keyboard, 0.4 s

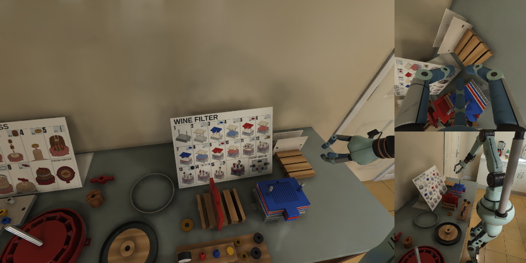R 486 529 441, -37 76 53, 18 62 -76, 25, tips 0 -21 147, 18 10 146, -18 10 146. Base. Head -9 44. Camera 1561, 0 69 72, 100 0 0

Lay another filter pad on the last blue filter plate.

> a20 f5 w60 k17 e2 l7 x1
